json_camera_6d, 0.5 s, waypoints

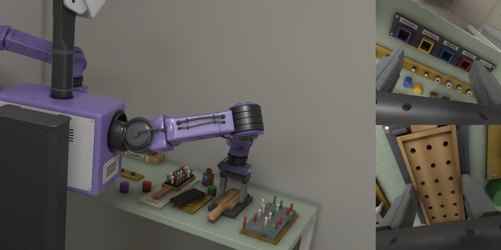R 153 244 1916, -10 95 31, -88 -23 42, 64. L -404 -21 1924, -10 95 31, -98 -15 13, 94. Base. Camera 847, 10 -95 -31
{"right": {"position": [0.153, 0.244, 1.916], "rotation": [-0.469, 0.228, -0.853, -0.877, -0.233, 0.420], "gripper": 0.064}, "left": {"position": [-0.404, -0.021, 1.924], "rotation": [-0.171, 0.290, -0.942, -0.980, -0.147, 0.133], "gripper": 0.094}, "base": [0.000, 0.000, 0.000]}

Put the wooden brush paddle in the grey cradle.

{"right": {"position": [0.153, 0.246, 1.917], "rotation": [-0.470, 0.234, -0.851, -0.877, -0.235, 0.419], "gripper": 0.079}, "left": {"position": [-0.404, -0.021, 1.924], "rotation": [-0.171, 0.289, -0.942, -0.980, -0.147, 0.133], "gripper": 0.094}, "base": [0.000, 0.000, 0.000]}
